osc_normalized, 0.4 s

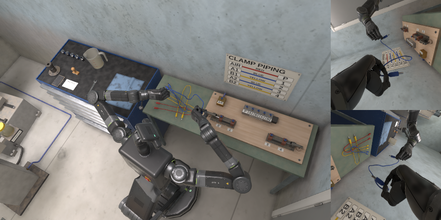R 427 -121 314, 92 22 -32, -26 96 -9, 0, tips 18 38 108, 19 52 109, 7 44 69, -10 41 61, -21 40 55. L 427 131 312, 94 -14 -32, 8 98 -20, 0, tips 17 -38 107, 19 -51 109, 7 -45 62, -10 -43 56, -22 -42 51. Base. Camera -118 -514 1594, 29 39 -87, 58 -79 -16

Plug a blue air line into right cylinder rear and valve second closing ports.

[0.000, 0.001, 0.000, 0.000, 0.000, 0.000, 1.00, 0.000, 0.000, 0.000, 0.000, 0.000, 0.000, 0.000, 0.000, 0.000, 0.000, 0.000, 0.000, 0.000, 0.000, 0.000, 0.000, 0.000, 0.000, 0.000, 0.000, 0.000, 0.99, 0.000, 0.000, 0.000, 0.000, 0.000, 0.000, 0.000, 0.000, 0.000, 0.000, 0.000, 0.000, 0.000, 0.000, 0.000, 0.022, -0.017, -0.081]
